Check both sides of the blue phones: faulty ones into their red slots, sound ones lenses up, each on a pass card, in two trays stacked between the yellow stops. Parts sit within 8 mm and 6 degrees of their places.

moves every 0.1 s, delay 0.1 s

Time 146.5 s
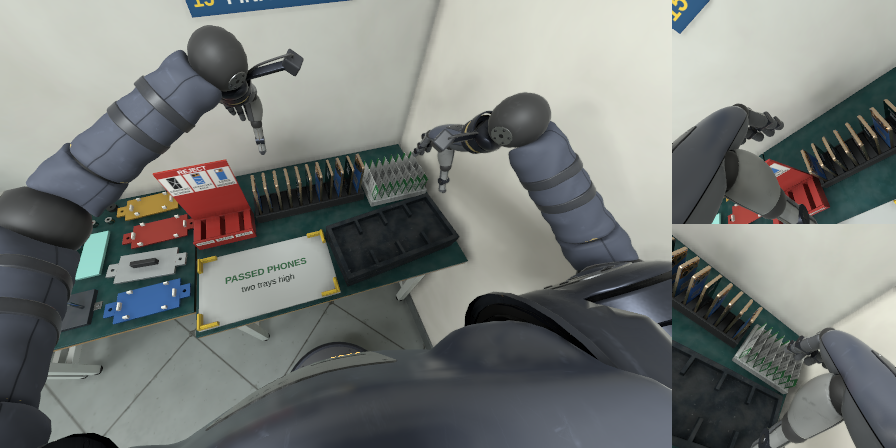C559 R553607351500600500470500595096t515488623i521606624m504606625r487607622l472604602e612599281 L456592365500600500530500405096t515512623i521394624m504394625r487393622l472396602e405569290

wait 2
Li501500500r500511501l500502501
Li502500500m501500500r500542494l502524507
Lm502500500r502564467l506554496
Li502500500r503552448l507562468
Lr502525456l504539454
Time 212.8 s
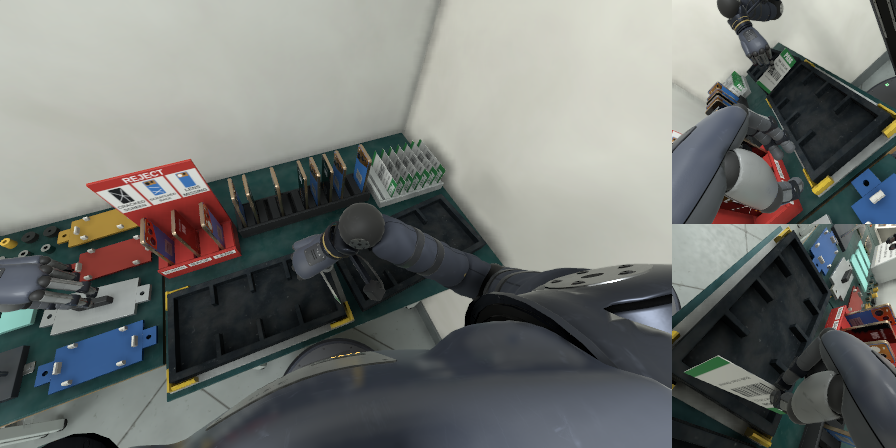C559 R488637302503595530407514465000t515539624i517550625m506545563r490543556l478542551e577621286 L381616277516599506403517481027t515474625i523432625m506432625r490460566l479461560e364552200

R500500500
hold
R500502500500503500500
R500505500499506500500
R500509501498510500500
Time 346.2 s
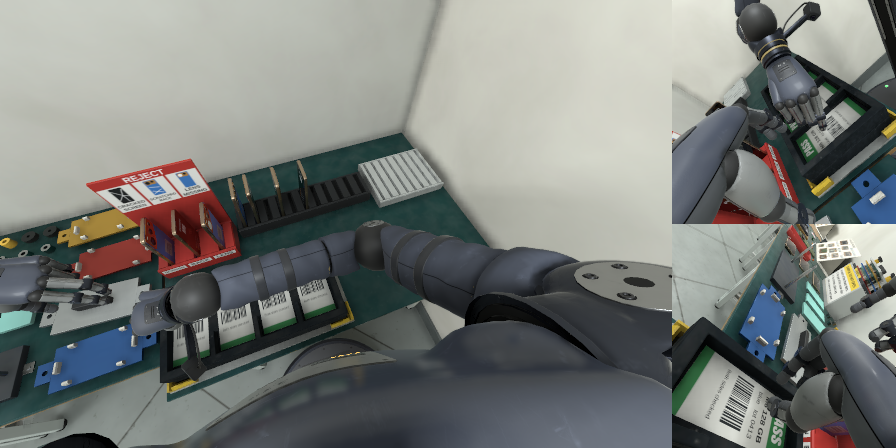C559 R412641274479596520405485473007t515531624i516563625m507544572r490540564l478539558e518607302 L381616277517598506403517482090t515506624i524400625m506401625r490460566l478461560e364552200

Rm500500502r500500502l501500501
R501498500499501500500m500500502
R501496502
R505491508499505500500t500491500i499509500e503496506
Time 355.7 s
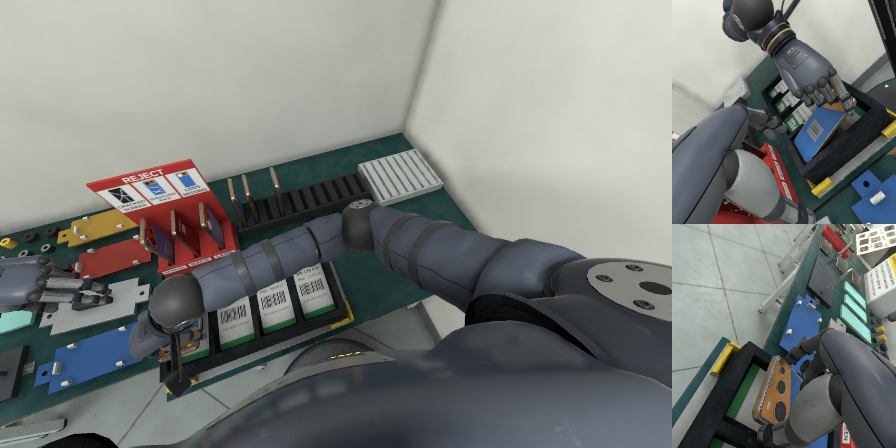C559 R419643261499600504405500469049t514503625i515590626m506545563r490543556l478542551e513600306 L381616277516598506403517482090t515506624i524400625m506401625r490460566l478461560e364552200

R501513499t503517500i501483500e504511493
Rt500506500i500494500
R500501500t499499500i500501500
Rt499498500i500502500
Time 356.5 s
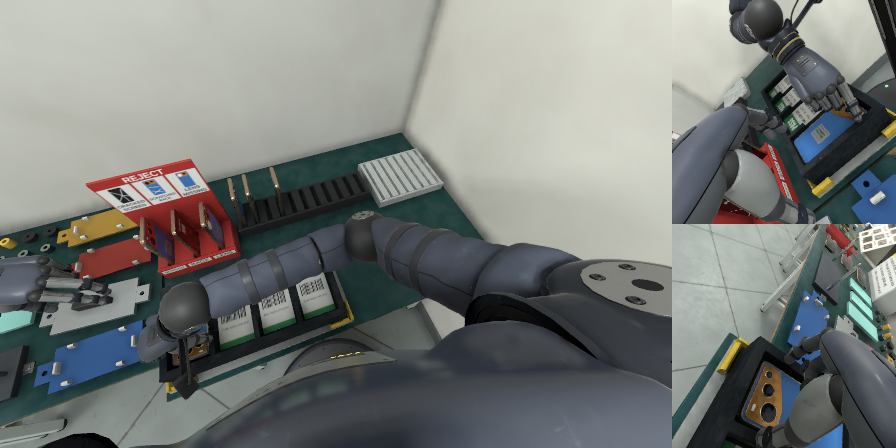C559 R420646261499600504405500469057t513498624i515595626m506545563r490543556l478542551e514603304 L381616277516598506403517482090t515506624i524400625m506401625r490460566l478461560e364552200

Rt501499500m500498507r500498506l500499504
Rt501499500m500499507r500499504l501498506
R500496500m500500505r500500503
R501492501500501501500t501497500i500503500r500500502l501499502
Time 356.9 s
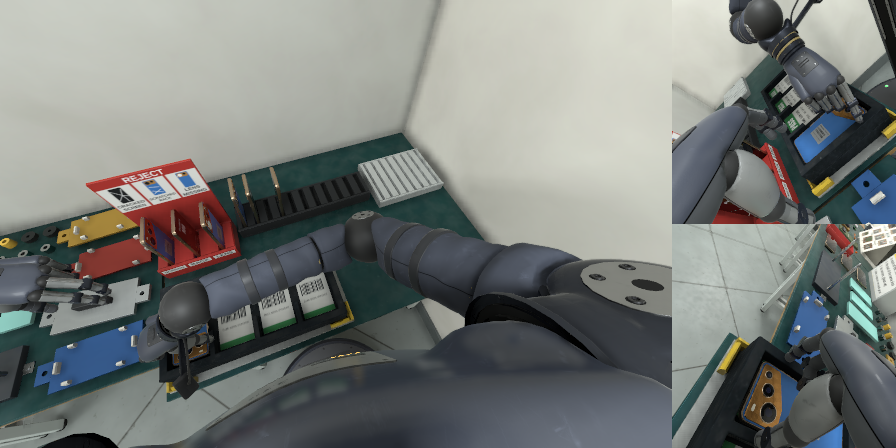C559 R420646261499600504405500469058t514497624i515597626m506543572r490540561l478539557e514602304 L381616277516598506403517482090t515506624i524400625m506401625r490460566l478461560e364552200

R503485505500504502500r500500502l500500502
R505480511500508504500m500500501r500500502
R509479521500514508500r500500502
R514482530501520511500r500500502l501500501
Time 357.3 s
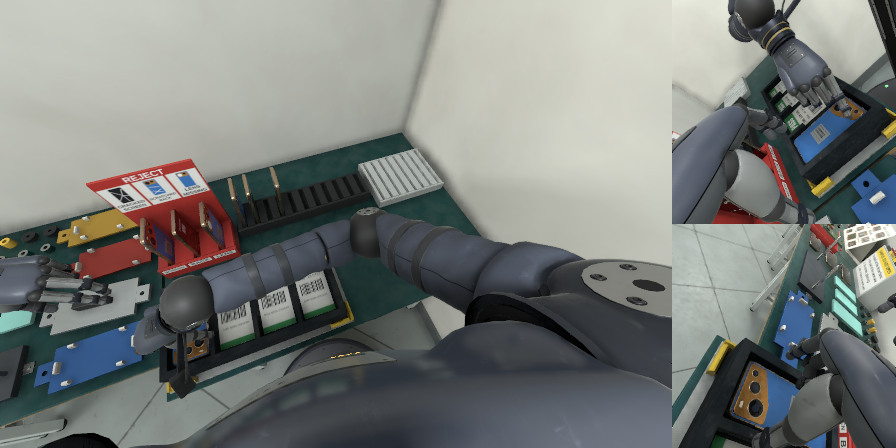C559 R422638266493600505402494480062t515494624i515600626m506543574r490540564l478539559e519603307 L381616277517598506403517482090t515506624i524400625m506401625r490460566l478461560e364552200

R517484537501524512500r500500502
R518485540500527513500
R518487541498528513500
R518487541496527513500
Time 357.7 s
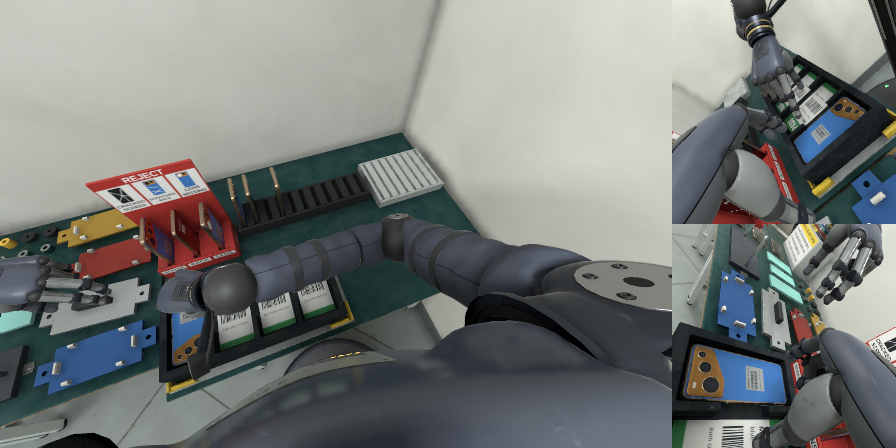C559 R428631283477597510405475518063t515494624i515600626m506543574r490540566l479539560e534611306 L381616277517598506403517482090t515506624i524400625m506401625r490460566l478461560e364552200

R518486542495527512500
R518486543494528511500
R518486545492529509500e514509489
R518485547490530507500
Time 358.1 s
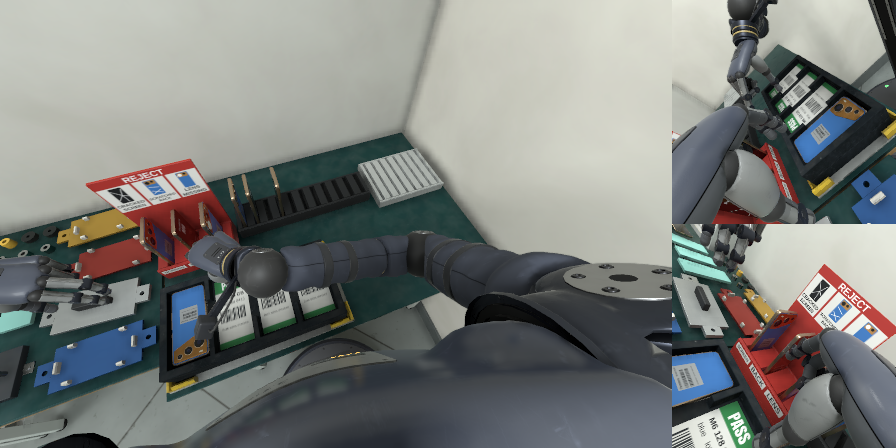C559 R435625301466593512425465557063t515494624i515600626m506543574r490540566l479539560e544617301 L381616277517598506403517482090t515506624i524400625m506401625r490460566l478461560e364552200

R518485548489530505500
R517487546489528503500
R517490547489524499500
R517493548490520495500e489490512
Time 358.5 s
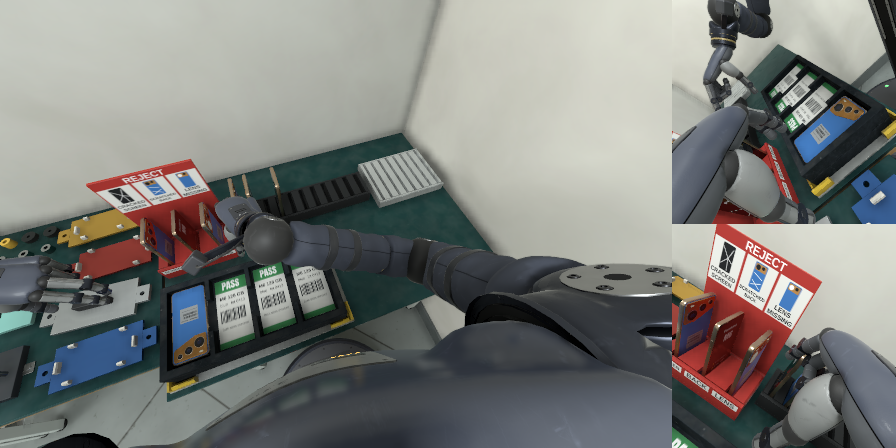C559 R443620322467594510457475587063t515494624i515600626m506543574r490540566l479539560e542618299 L381616277516598506403517482090t515506624i524400625m506401625r490460566l478461560e364552200

R517497550492513492500
R517500552493506489500
R518501553493502487500
R518501553494500487500
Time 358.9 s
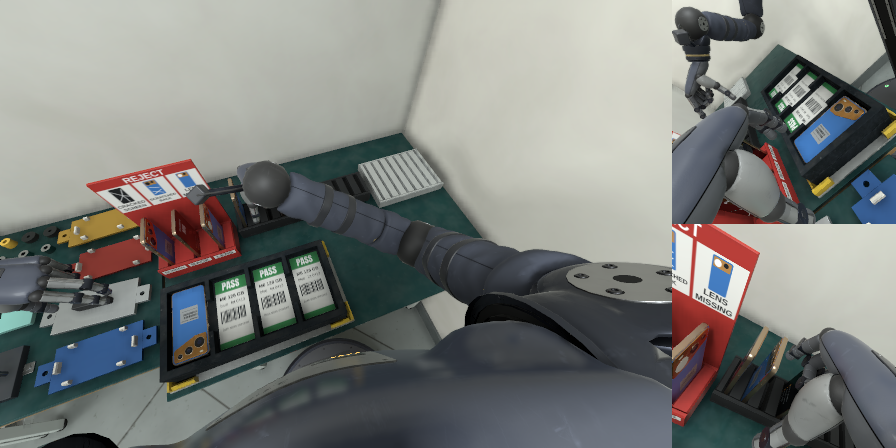C559 R451620344482598503465491593063t515494624i515600626m506543574r490540566l479539560e540610308 L381616277516598506403517482090t515506624i524400625m506401625r490460566l478461560e364552200

R517501548496500490500
R515501541497500493500
R511501528499500496500
R506501516
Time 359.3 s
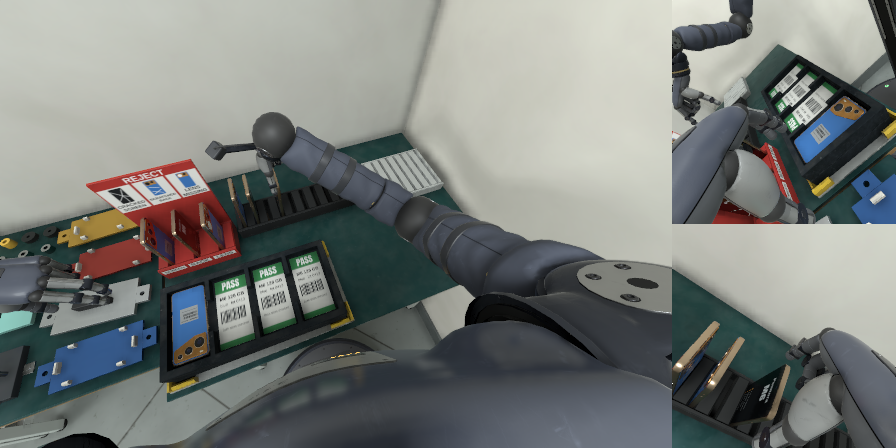C559 R457620361494600497465500594063t515494624i515600626m506543574r490540566l479539560e540603315 L381616277516598506403517482090t515506624i524400625m506401625r490460566l478461560e364552200

R503500506
hold
R500500500
hold
R500501500
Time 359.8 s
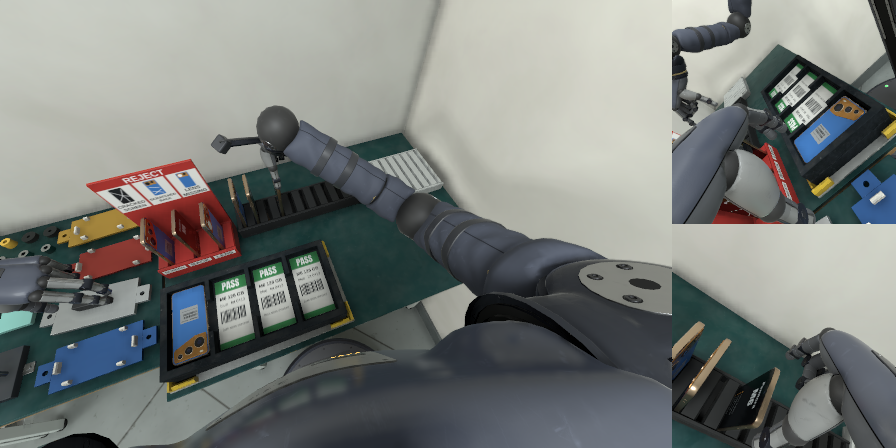C559 R458620363494600498465500594063t515494624i515600626m506543574r490540566l479539560e540603315 L381616277516598506403517482090t515506624i524400625m506401625r490460566l478461560e364552200

R499504500
R499509499
R499517499e503503498
R499521500t500505500i500496500
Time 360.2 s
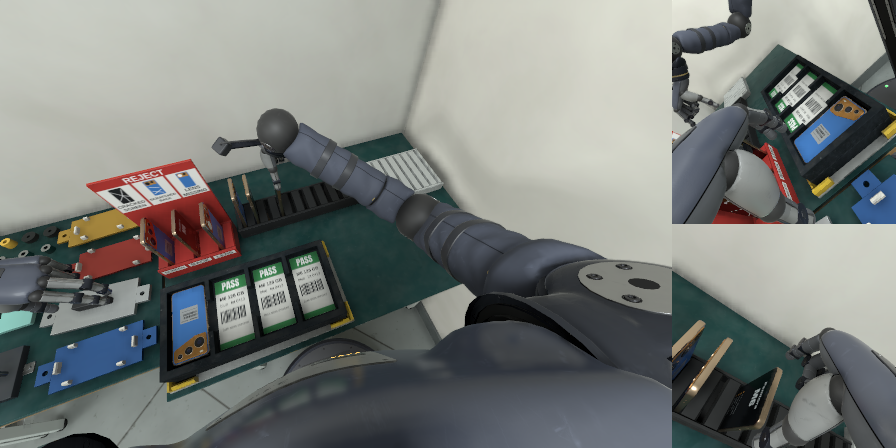C559 R458622363494600498465500594063t515494624i515600626m506543574r490540566l479539560e540604315 L381616277516598506403517482090t515506624i524400625m506401625r490460566l478461560e364552200

R500518500i500495500
R500513500t500505500
R500507500t500505500i500496500
Rt500505500i500496500
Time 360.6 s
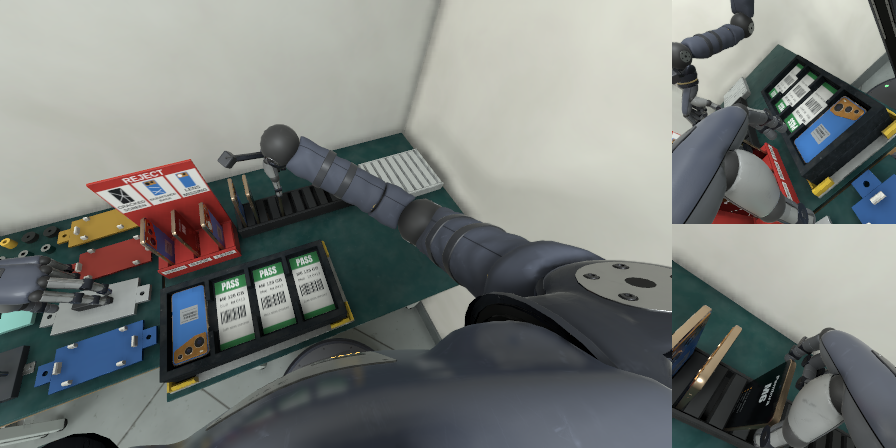C559 R457630363494600498465500594055t515499624i515594626m506543574r490540566l479539560e542606313 L381616277516598506403517482090t515506624i524400625m506401625r490460566l478461560e364552200

Rt500505500i500496500
Rt499500500i500501500
Rt500508501i500493501m500500499r500500499l500500499
Rt500517500i500484500m500500497r500500497l500500497
Rt501524499i501477500
Rm500500497r500500497
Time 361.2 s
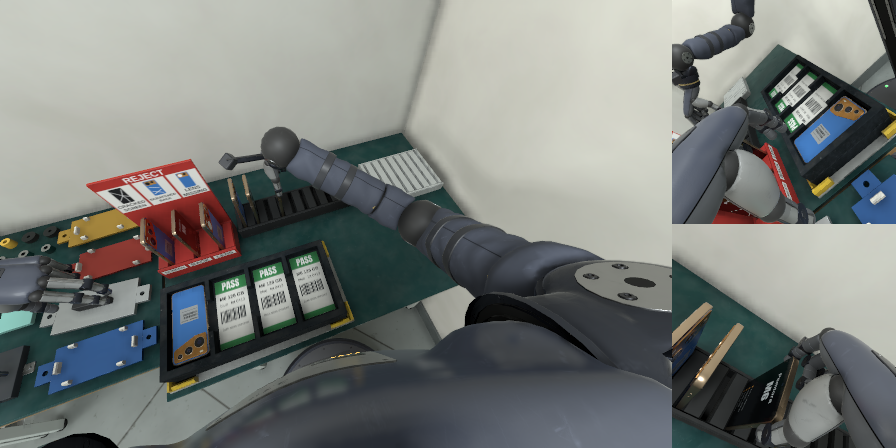C559 R457631363494600498465500594049t515503625i515591626m506543572r490540564l479539558e542606313 L381616277516598506403517482090t515506624i524400625m506401625r490460566l478461560e364552200

R500499500i502478499m500500497r500500497l501501498
R500496500t501523499m500500497l501501498
R500492500m500500497r500500497l501501498
R501483500m500500497r500501497l500500498
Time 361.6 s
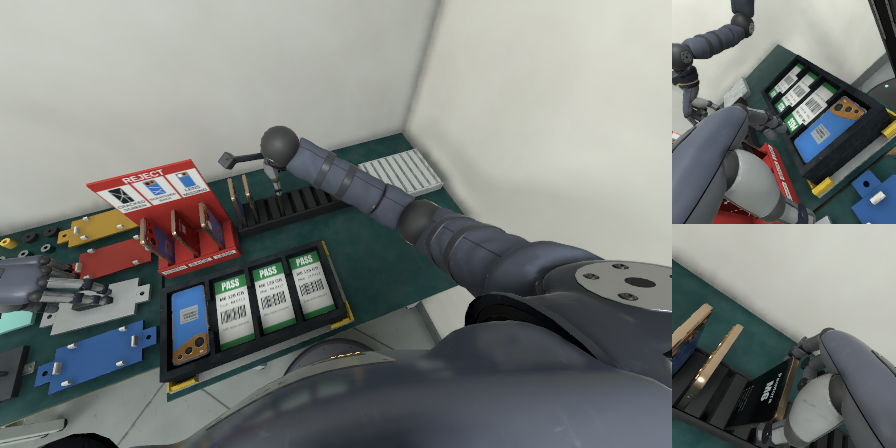C559 R457630363494600498465500594048t515504625i516591626m506543569r490540561l479540555e542606313 L381616277516598506403517482090t515506624i524400625m506401625r490460566l478461560e364552200

R502474499
R504468495m500500497r500501497l500500498
R507467487e502491508
R511472474e513488512
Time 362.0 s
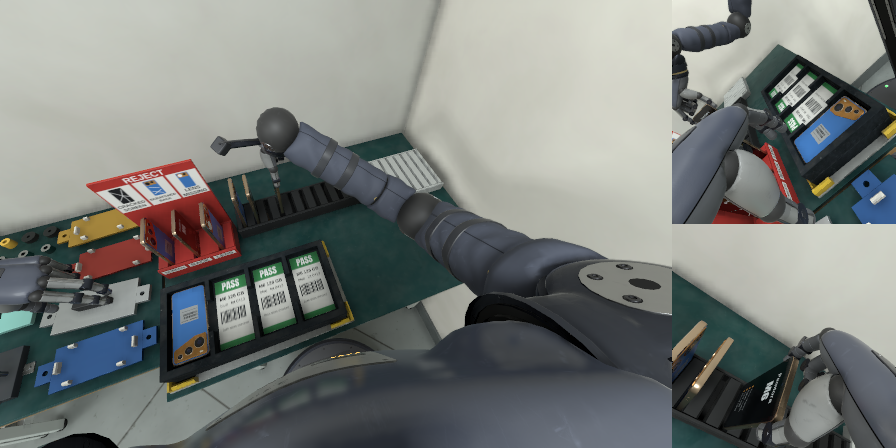C559 R459617360494600498465499594048t515504625i516591626m506544565r490541557l479540553e542602316 L381617277517598506403517482090t515506624i524400625m506401625r490460566l478461560e364552200

R514478463500499499500m500501498r499501499l500501499e521486514
R513485455500495499500e519492508
R508489453500490499500
R497494457500483499500m500501499r500502499l500501499
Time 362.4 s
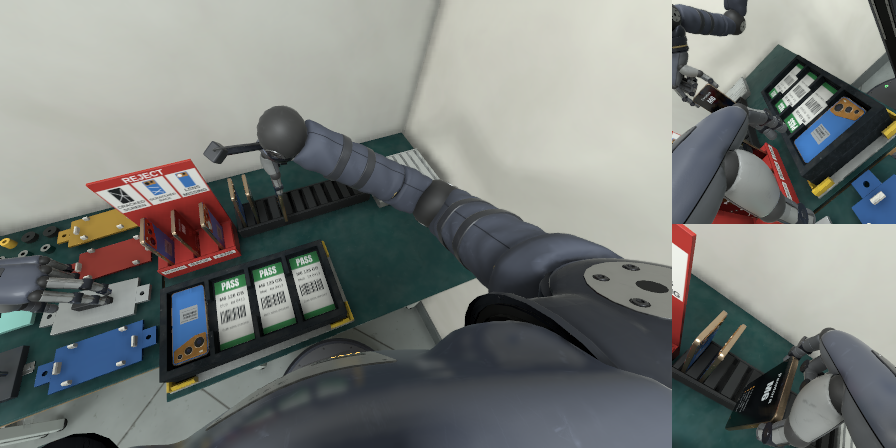C559 R464609343494600499458499591049t515504625i516591626m506545563r490542556l478541552e548599319 L381616277517598506403517482090t515506624i524400625m506401625r490460566l478461560e364552200

R486497464501476499500
R480499469501471499500
R478499472501469499500
R477500472502469499500
